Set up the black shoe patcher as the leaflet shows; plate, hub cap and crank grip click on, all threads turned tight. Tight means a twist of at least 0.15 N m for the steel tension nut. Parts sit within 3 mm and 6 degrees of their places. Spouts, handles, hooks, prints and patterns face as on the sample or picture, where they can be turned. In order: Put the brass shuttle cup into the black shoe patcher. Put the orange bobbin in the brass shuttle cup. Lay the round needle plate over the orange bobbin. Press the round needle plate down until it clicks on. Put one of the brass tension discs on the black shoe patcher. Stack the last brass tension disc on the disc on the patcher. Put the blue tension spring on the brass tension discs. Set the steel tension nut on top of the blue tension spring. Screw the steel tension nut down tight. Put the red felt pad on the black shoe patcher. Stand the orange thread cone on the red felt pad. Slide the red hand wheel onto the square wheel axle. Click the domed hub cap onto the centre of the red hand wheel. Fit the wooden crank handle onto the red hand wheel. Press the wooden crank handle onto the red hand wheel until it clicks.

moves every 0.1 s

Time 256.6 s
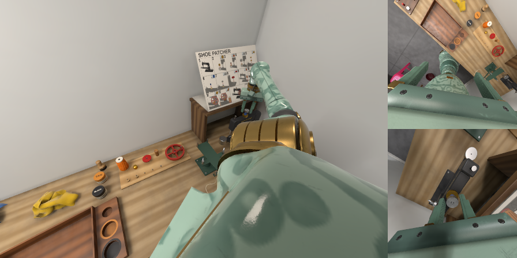C542 R579611405500600497404501526034e582575336 L421529267500600500550500586110e420491197 E440542

R500499499500501501466
hold
R500500499500500500500
hold
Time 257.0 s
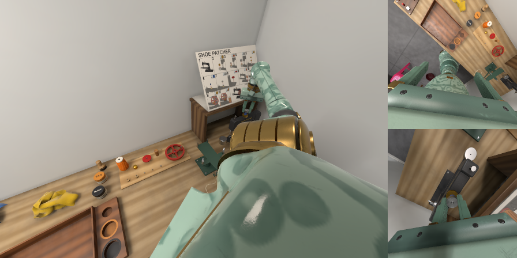C542 R579610405499600497404500527023e582575336 L421528267500600500550500586110e420491197 E440542

R500500500500502500500
R501500500500521499500
R501500500499543499500
R501500500499552498500
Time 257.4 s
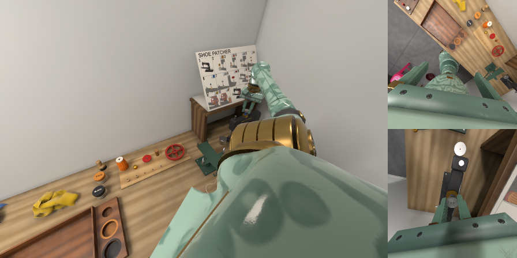C542 R579611405499600498424500565023e584574336 L421529267500600500550500586110e420491197 E440542

R501500500499554498500
R501500500498555498500
R501499500498555498500
R501499500498554499500
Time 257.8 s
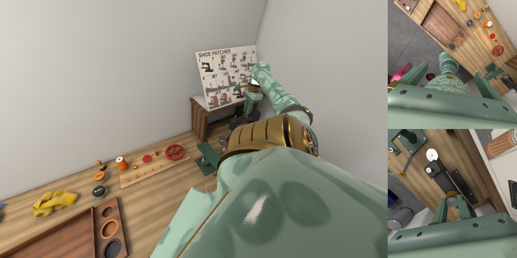C542 R579611405499600498497501600023e586570334 L421529267500600500550500586110e420491197 E440542

R501499500498554499500
R501499500498555498500
R501499500498555498500
R501499500498554499500
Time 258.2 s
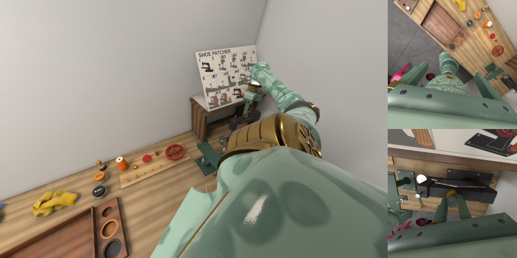C542 R579611404500600499572501569023e589566334 L421528267500600500550500586110e420491197 E440542

R501499500498554499500e499498502
R501499501498555499500
R501499501498555500500e498500502
R501499501499555499500
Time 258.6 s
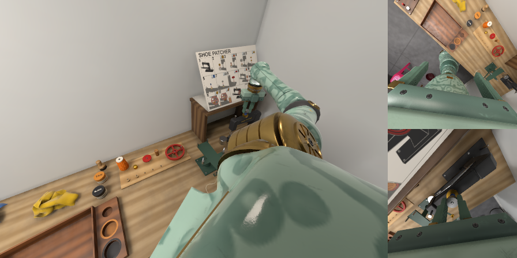C542 R579611404499600498600500493023e589565334 L421528267500600500550500586110e420491197 E440542

R501499501499553499500e500498501
R501500500500495500500e499502500
Re500501499
hold
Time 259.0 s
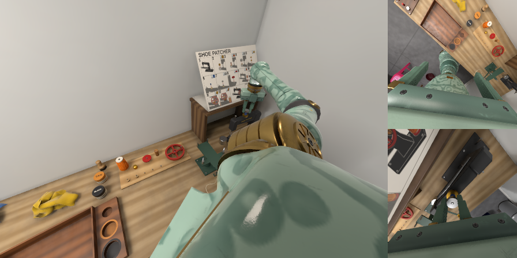C542 R579611404500600498599500486023e589565334 L421528267500600500550500586110e420491197 E440542

hold
hold
R501500499500504500500
R500500499500508500500e499503500
R500500499500507500500
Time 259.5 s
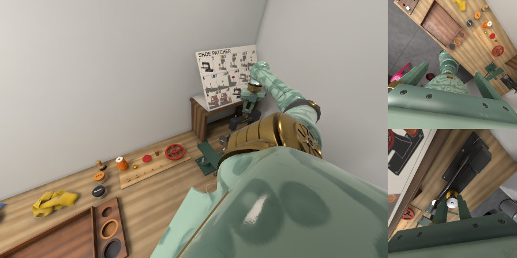C542 R579611404500600498598500482023e589565334 L421528267500600500550500586110e420491197 E440542

hold
hold
R501500499500502500513
hold
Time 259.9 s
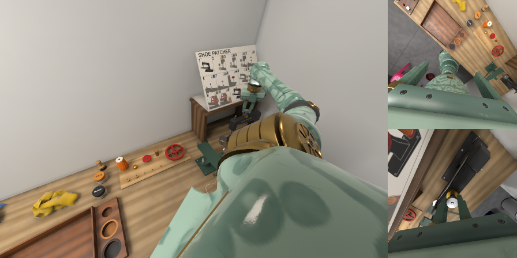C542 R579611404500600498598500480028e589566334 L421528267500600500550500586110e420491197 E440542

hold
hold
hold
hold
R500488498500500500526
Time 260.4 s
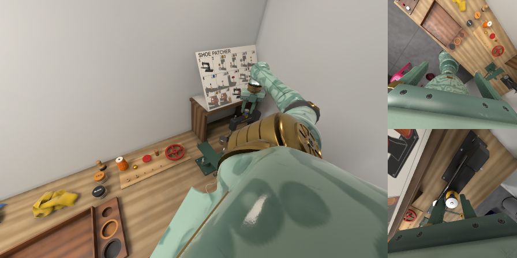C542 R579611404500600498598500479036e589566334 L421528267500600500550500586110e420491197 E440542

R502478493
R507481476
R511489460500499500500
R499497457501496501500
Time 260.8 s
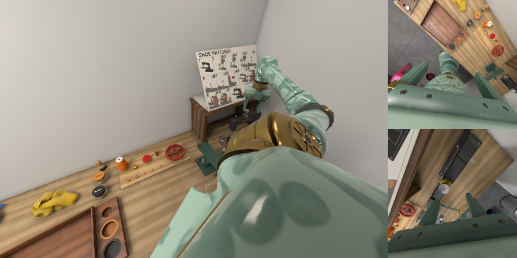C543 R582604395500600499598500479062e596565326 L421528267500600500550500586110e420491197 E440542

R482503462502492502500
R464509476502489502500e504516484
R452514489503487503500
R448515496503486503500
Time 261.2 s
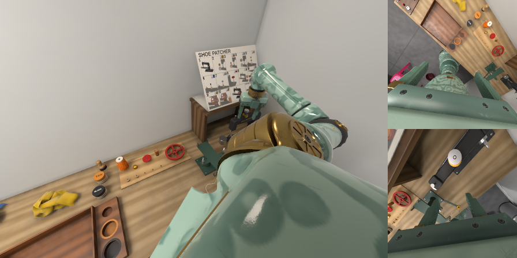C542 R568607384497600503600503495062e598572318 L421528267500600500550500586110e420491197 E440542

R448515496503486503500
R448514495504486503500
R447514495504486503500e485515511
R447514496504485504500
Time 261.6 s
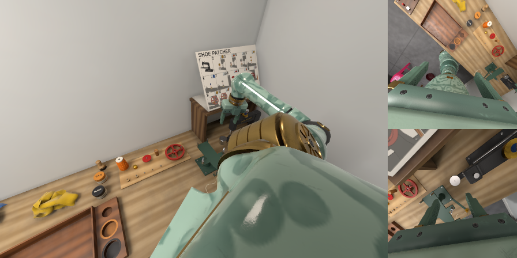C542 R546614382493599507599506516062e593577322 L421528267500600500550500586110e420491197 E440542

R447514496504485504500
R447514496504486503500
R447514495505486503500e480510516
R447514495505486504500e478510516
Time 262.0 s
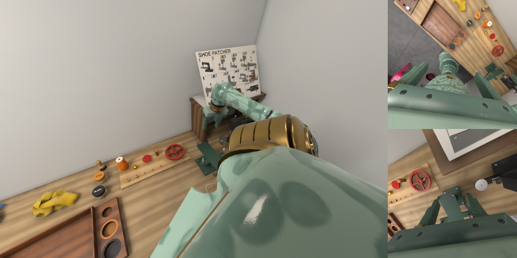C542 R523620380487599511593508537062e585581329 L421528267500600500550500586110e420491197 E440542

R447514495504486504500e478507517
R447513496504486503500e476505518
R447513496505486503500
R447514495505485504500
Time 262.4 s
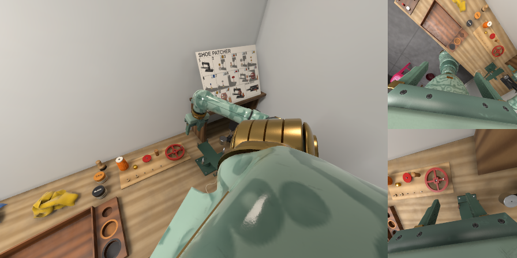C542 R500627378481597514583508556062e574583337 L421528267500600500550500586110e420491197 E440542

R447514494504485504500e468513512
R447513495504486504500e463519508
R447513495505486504500e460523503
R447513495505486504500e458524499
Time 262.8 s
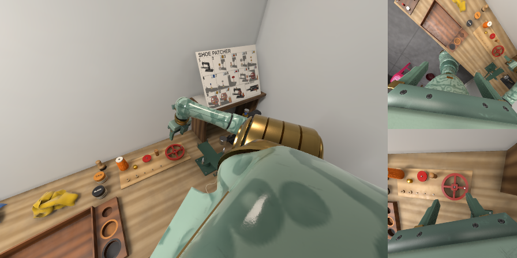C542 R478633376474595515568508573062e559590341 L421528267500600500550500586110e420491197 E440542

R446513494505486503500e456523496
R446513494505486503500
R447513494505486503500
R448514494505486504500
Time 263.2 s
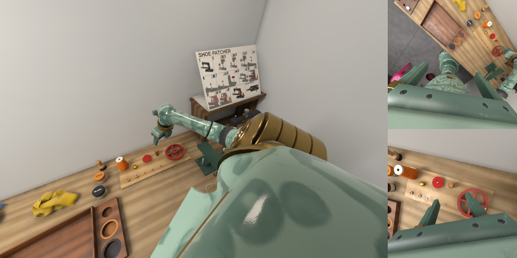C542 R455639374467593514551505586062e539598339 L421528267500600500550500586110e420491197 E440542

R449515494505486504500
R453522495505487503500
R459530496504489502500
R472538496503493502500
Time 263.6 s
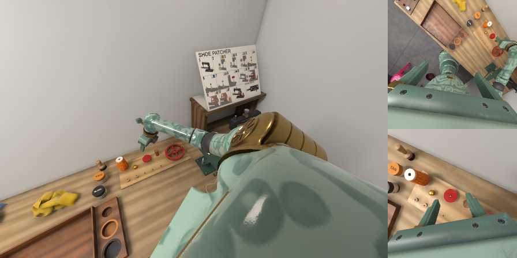C542 R435650372461591512534502594062e522602335 L421528267500600500550500586110e420491197 E440542

R485542498502496502500
R495535499
R499523500
R500512499501500500500
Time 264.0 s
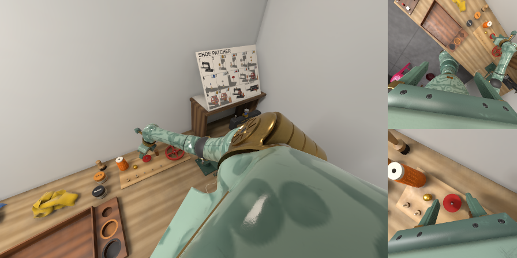C542 R431664372459591512531501595062e516604331 L421528267500600500550500586110e420491197 E440542

hold
hold
hold
hold
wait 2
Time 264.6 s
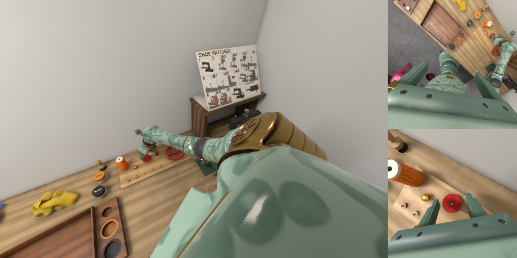C542 R431665372459591513531500595062e516604331 L421528267500600500550500586110e420491197 E440542

R502507497
R503515494500499500500
R503517494
R502514497
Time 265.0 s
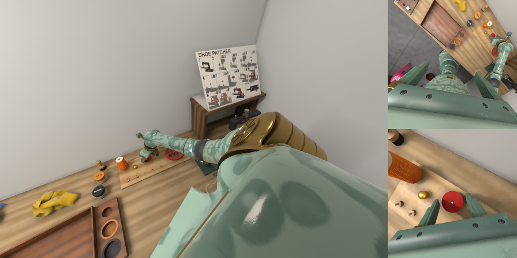C542 R432671370459591512530500596062e516605329 L421528267500600500550500586110e420491197 E440542

R501508499
R500502500
hold
hold
R500499500500500500483
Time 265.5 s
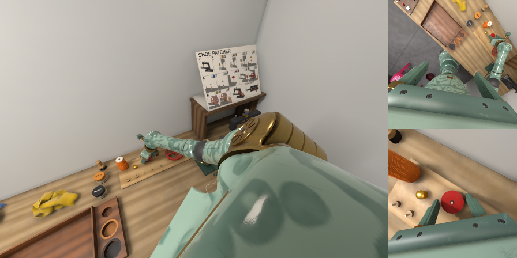C542 R432673370459591512530500596062e515605329 L421528267500600500550500586110e420491197 E440542

hold
hold
hold
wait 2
R501487500500500500490
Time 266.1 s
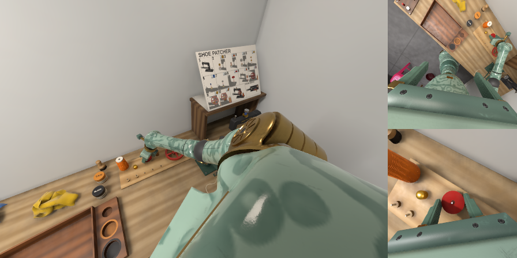C542 R432672370459591512530500596053e515605329 L421528267500600500550500586110e420491197 E440542

R501473500
R501461499
R504454499
R515454498500500500500
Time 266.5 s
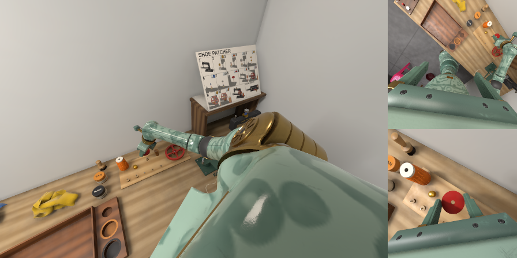C542 R433654370459590513530500595053e521604333 L421528267500600500550500586110e420491197 E440542

R528459496500502500500
R540470494500503501500
R547480492500503501500
R551486492500503501500e554493501
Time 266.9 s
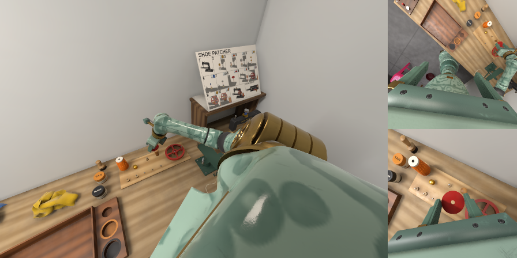C542 R451642367458590516534500594053e539601336 L421528267500600500550500586110e420491197 E440542

R552487492500504501500
R551487492500504501500
R552487492500504501500
R552487492500504501500e552477490
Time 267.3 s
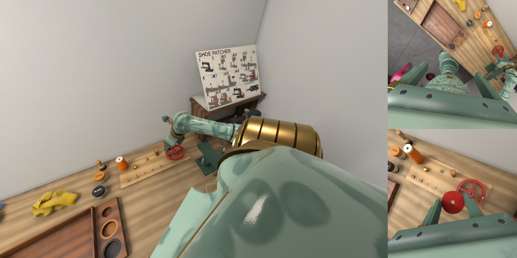C542 R474636363457588519540500592053e564594335 L421528267500600500550500586110e420491197 E440542

R551487492500504500500e549481482
R551487492500504500500e546486474
R552487492501504501500
R553487493501504501500
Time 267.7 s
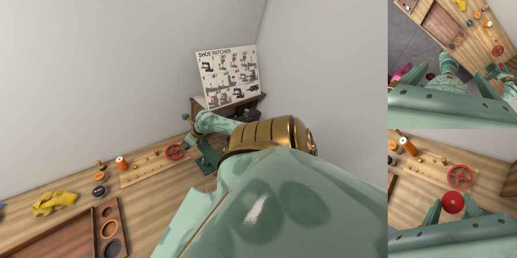C542 R496630359457587521545500590053e585588324 L421528267500600500550500586110e420491197 E440542

R552486493501504501500
R550487493501504500500
R546489494501504500500e521499451
R536492495500503500500e510508457
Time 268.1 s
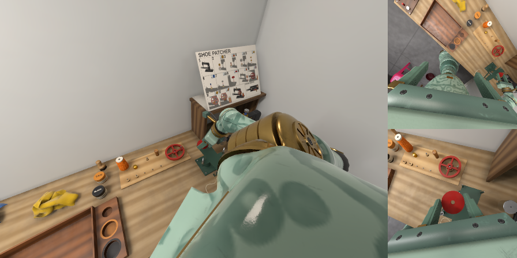C542 R516625356457587524549500587053e598585303 L421528267500600500550500586110e420491197 E440542

R524495497500502500500e505506471
R512498499
hold
R501500500
hold
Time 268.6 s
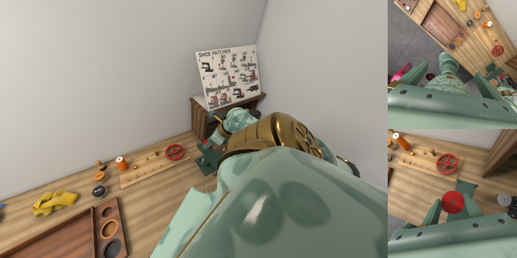C542 R520624355457587525550500586053e599586296 L421528267500600500550500586110e420491197 E440542

hold
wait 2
R500500499500501501500
hold
hold
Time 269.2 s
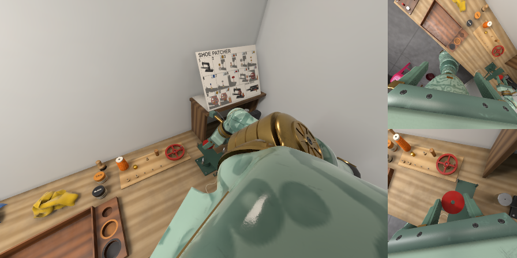C542 R520624355456586525551501586053e599587295 L421528267500600500550500586110e420491197 E440542

hold
hold
B499496497
B498490493
B497483488
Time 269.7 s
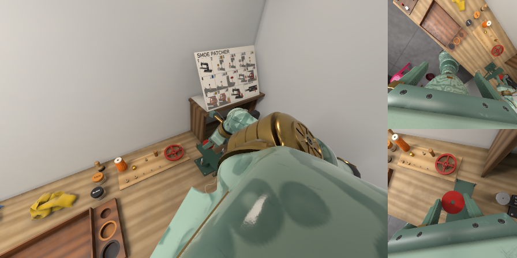C542 R520624355457586525551500586053e600587296 L421528267500600500550500586110e421491197 E440542

B496476483
B494471478
B493466475
B493463473
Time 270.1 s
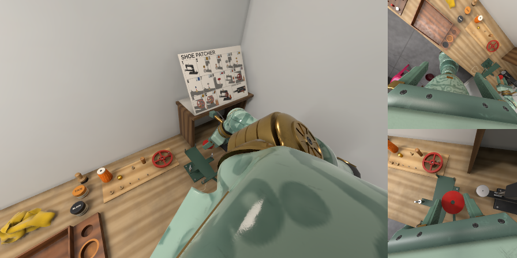C542 R520624355457586525551501586053e600587295 L421528267500600500550500586110e421491197 E440542

B492460471
B492459470
R501500500 B492459470
B492461471
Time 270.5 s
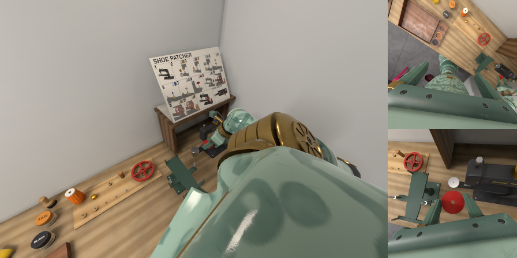C543 R520624355456586525551501586053e599587295 L421528267500600500550500586110e420491196 E440542

B493464473
B494468476
B494472480
B495478484
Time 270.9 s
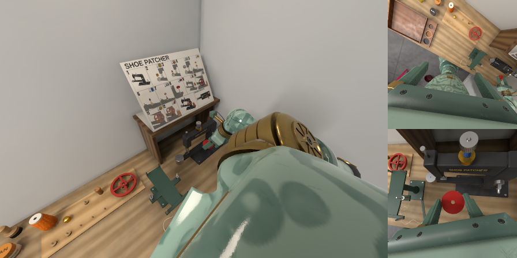C543 R520624355456586525551501586053e599587294 L421528267500600499550500586110e420491196 E440542

B497484488
B499491493
hold
hold
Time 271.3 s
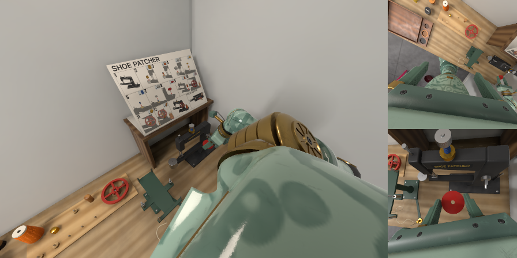C543 R520624355456586525551501586053e599587294 L421528267500600499550501586110e420491196 E440542

hold
hold
hold
hold
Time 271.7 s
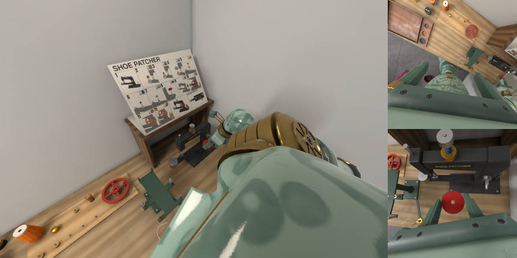C543 R520624355456586525551501586053e599587295 L421528267500600500550500586110e420491196 E440542

hold
hold
hold
R511504501500501500500
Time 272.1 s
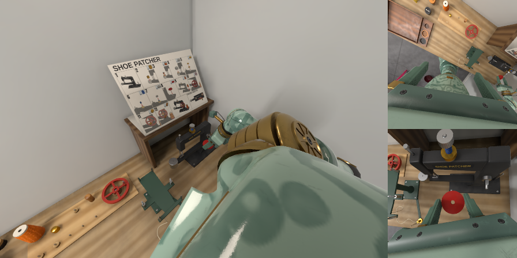C542 R520624355456586525551501586053e599587295 L421528267500600500550500586110e420491197 E440542

R522508501500502499500e499507478
R532512502499502499500e496512470
R540516504499503498500e497507472
R541519511499504498500e500502482
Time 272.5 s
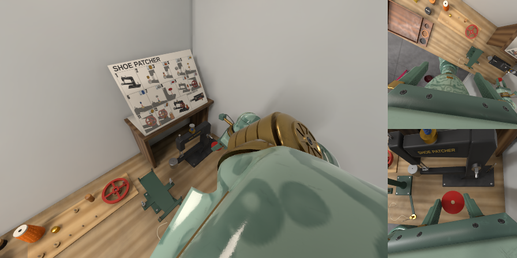C542 R534629356458587526554501584053e599590284 L421529267500600500550500586110e420491197 E440542

R538521519499504498500e499502495
R528521530499504498500e496505512
R517519538499504498500e493507527
R506517543500503498500e490508537
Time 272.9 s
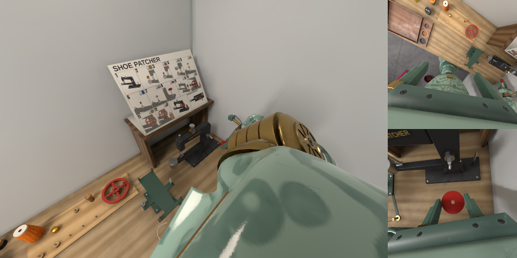C542 R546639369462589526558502581053e597592288 L420529267500600500550500586110e420491197 E440542

R498515546500503498500e487508541
R493513547500503498500e483507543
R490513546500503498500
R486512544
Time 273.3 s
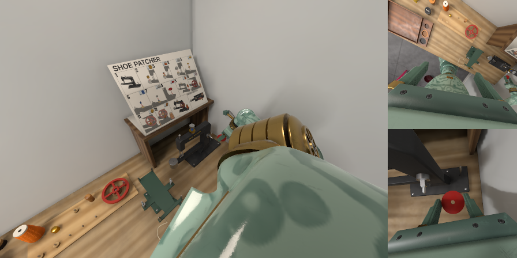C542 R544645389465590526562501579053e590594306 L421528267500600500550500586110e420491197 E440542

R483510540500501499500
R485507531
R488504520
R493501510501501500500
